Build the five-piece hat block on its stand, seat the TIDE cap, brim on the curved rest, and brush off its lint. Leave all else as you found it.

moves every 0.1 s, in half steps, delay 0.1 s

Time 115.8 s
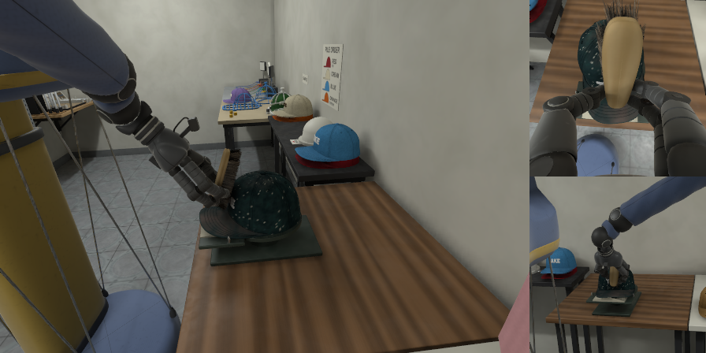C525 R475575392562578510510505401031t500473676i515526677m485527677e445456277

R498504515496512500500e557510559
R498502515497512501500e563512570
R500502512497510501500e559514575
R498502511494510501500e564526587
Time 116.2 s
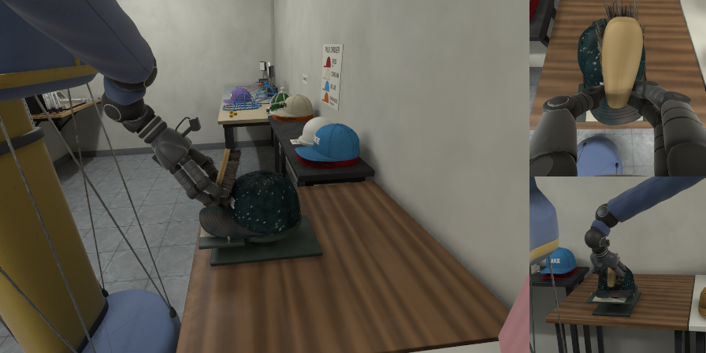C525 R475575394563578505502504400031t500473676i515526677m485527677e457459291

R498500511496512500500
R500498519497512501500e570510614
R497502527497510501500e588468635
R496504521497510501500e592428651
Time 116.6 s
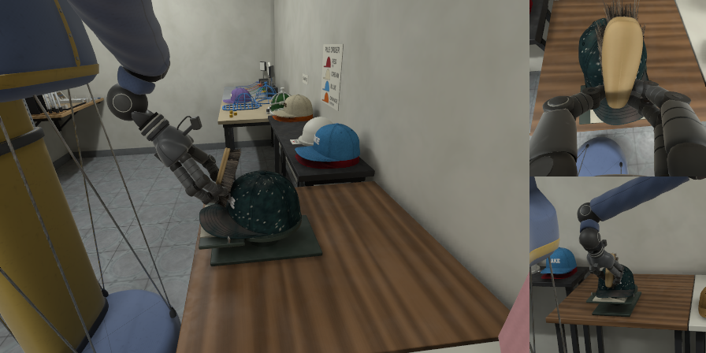C525 R474576397562578500496503400031t500473676i515526677m485527677e472460313

R500500507496510500500e580408656
R503496495494512499500e560412639
R501494498496512500500e541442608
R497496505497510501500e526468582
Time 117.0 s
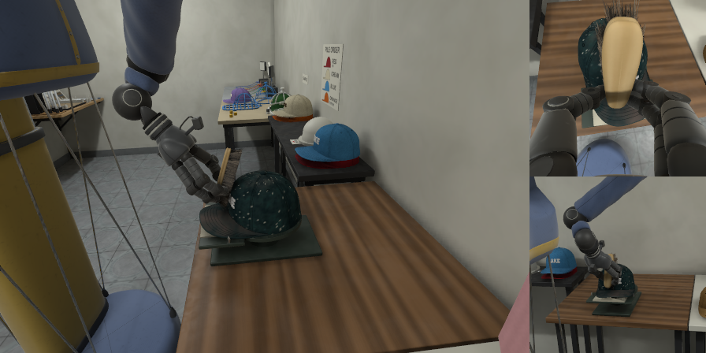C525 R476575398563577495489502401031t500473676i515526677m485527677e485444342

R494502506496510502500e519484571
R500496507497510501500e515478563
R499496509497508501500e509476557
R497500512497508501500e508482555
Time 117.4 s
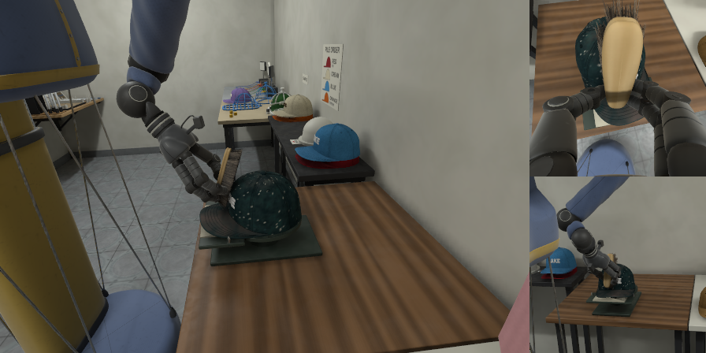C525 R475576398562578491484501401031t500473676i515526677m485527677e488441353

R496500510497508501500e508486547
R496498510498510499500e505488545
R495502508498510499500e505492538
R499496509498508499500e503490533
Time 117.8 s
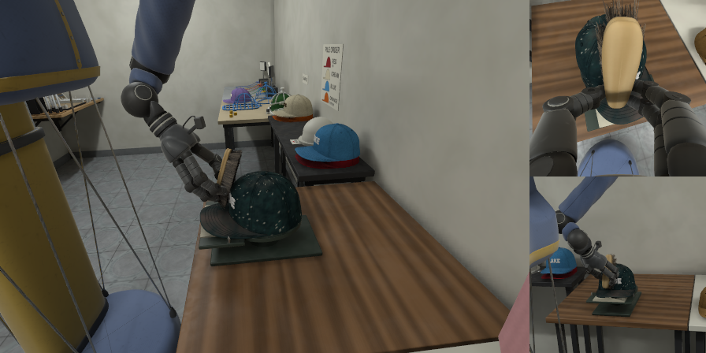C525 R476576400562577486477501403031t500473676i515526677m485527677e490437369

R495504508500508500500e503494530
R495502511500512500500e503492537
R504498524497526501500e498480574
R505506541497542501500
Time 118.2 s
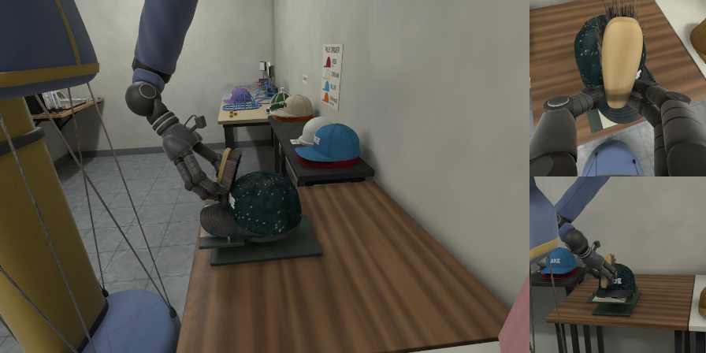C525 R475576401560577482470501405031t500473676i515526677m485527677e490436376

R509502553497554501500e490468614
R518484558500562500500e484428617
R523486557500566500500e486446579
R536502548499568502500e490470546
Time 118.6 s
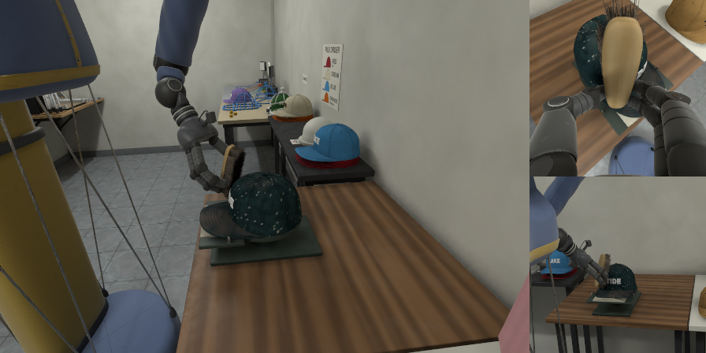C525 R479576412547577456431501427031t500473676i515526677m485527677e488426404

R545520537501568503500e493492531
R552522542502566501500e496510521
R555526541502566501500
R558528536502566501500
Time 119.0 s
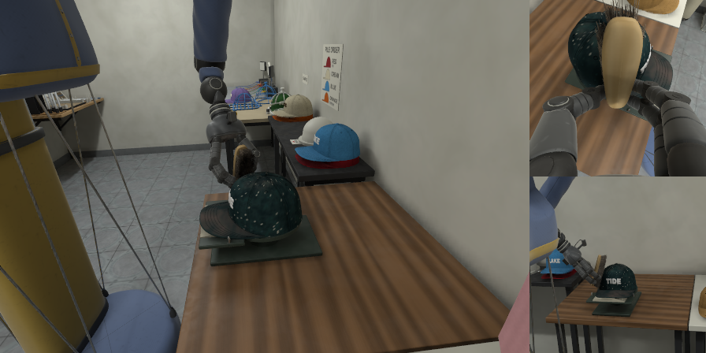C525 R487580420524577441407500463031t500473676i515526677m485527677e487426410

R561516526502566501500e504544490
R567494518503566499500e500512500
R568482505504566498500e502504489
R562488491504566498500e507524469
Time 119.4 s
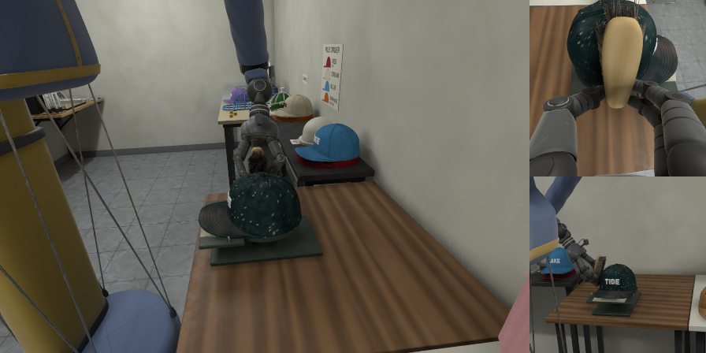C525 R502582425490578439401500517031t500473676i515526677m485527678e487434408

R562498480504566498500e511540464
R561506477504566498500e505536480
R558510475504564498500e503538480
R557508469502564497500e503546473
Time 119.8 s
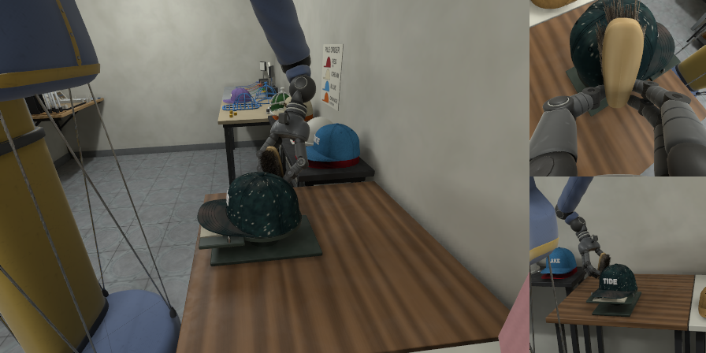C525 R513582422466580450417500556031t500473676i515527677m485527678e488438404

R550500461502566497500e507536466
R543484454501566498500e504514460
R533482447501564498500e508510446
R525492445500564500500e506520440
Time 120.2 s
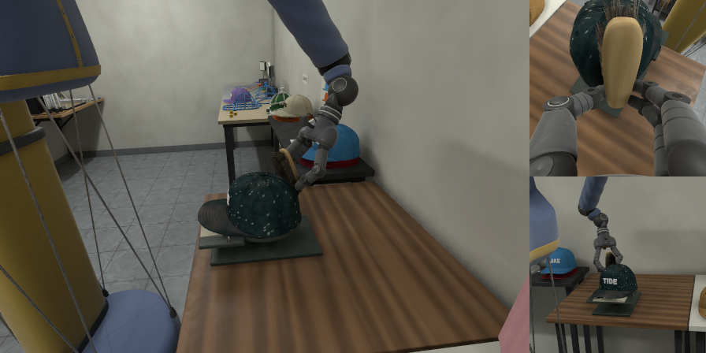C525 R524581413447581475458500591031t500473676i515527677m485527678e490443392

R518506441499566502500e501532427
R508518441498566503500e500540413
R499518464t500527490i500475490m500477491e498522450
R486510508501486498500e499496532
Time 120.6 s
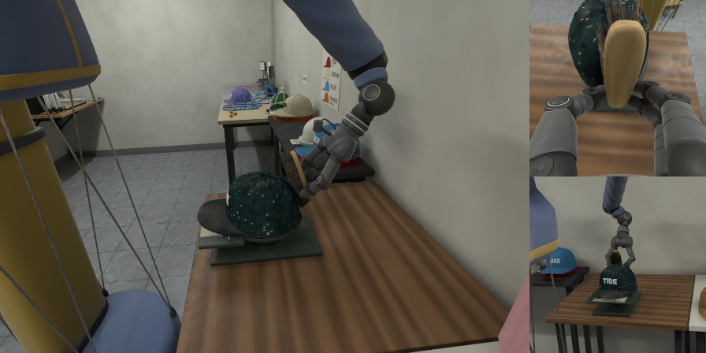C525 R528582403440580498497501600031t500474675i515528677m485528678e490446378

R470504548502448497500e497494588
R464504565500432496500e493500602
R465500560499430497500e491496594
R462484554498430499500e491470582
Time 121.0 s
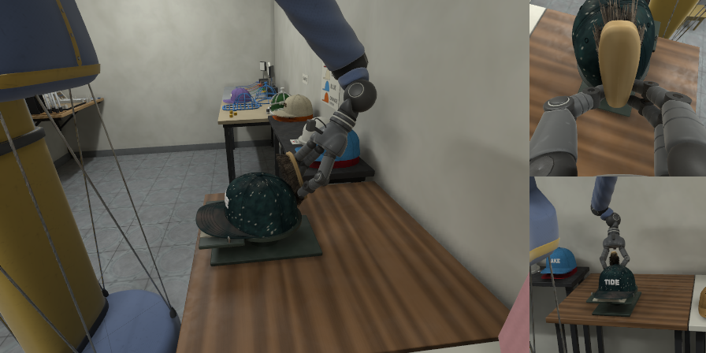C525 R524582413447581475457500591031t500472676i515526676m485526677e490442394

R451482545500432500500e492462566
R440492536499432502500
R439504530497432501500
R436518531496432502500e489492559
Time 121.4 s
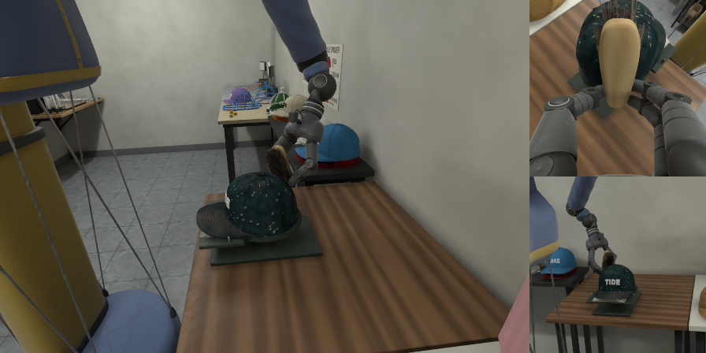C525 R514581420465581452420501560031t500472676i515525676m485526677e488433406

R430518525496432502500t500530487i500479494m500480493e491500541
R428518517496434502500e495510523
R428504509496434502500e496498518
R428482502497434501500
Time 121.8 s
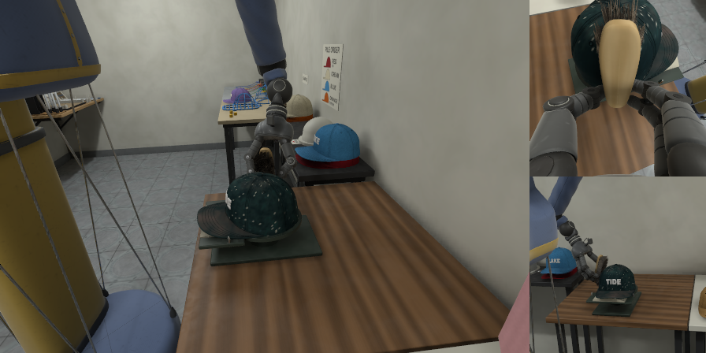C525 R501583425490578439401500515031t500473676i515526677m485526677e486431413

R429468489498434499500
R433470472498434499500
R439478462497434501500e503480480
R443488462499436502500e505498477
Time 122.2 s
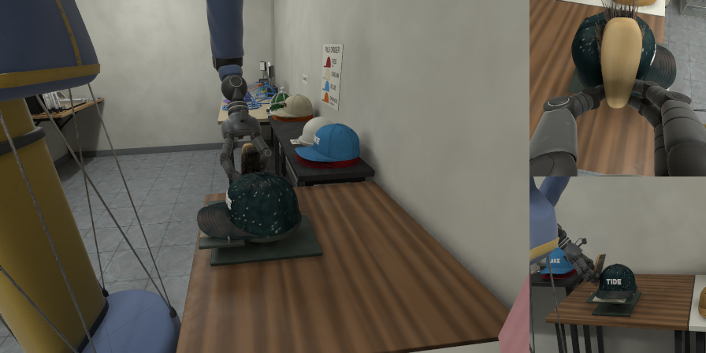C525 R488578420521578441406501467031t500473676i515526677m485527677e485421414

R449496461499436502500
R454494457498434499500i500477492m500478492e505504484
R456486456498434499500e513514456
R461472452500434500500
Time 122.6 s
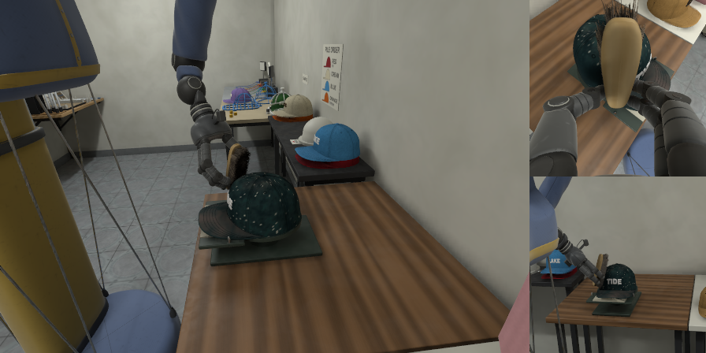C525 R479576412546577457432500427031t500473676i515526677m485527677e486422410

R470474453500440500500e512496444
R483488456500448500500e518528403
R494502461500456500500e522552358
R498506466501462498500e517552352
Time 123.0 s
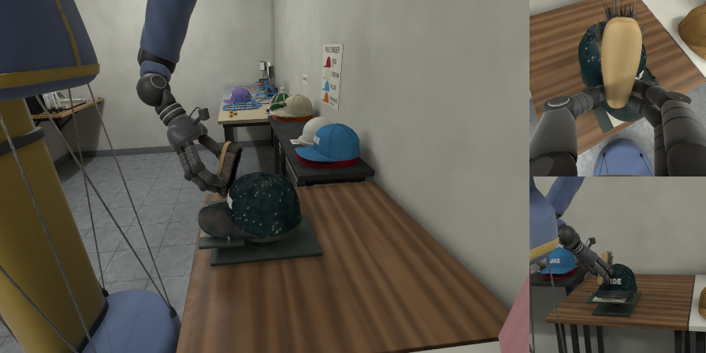C525 R476574403559578478465500406031t500473676i515526677m485527677e489426391

R500506474501470498500e508538373
R496506483501476498500e500524390
R496504488501480498500e493514387
R494502487501480498500e488510372
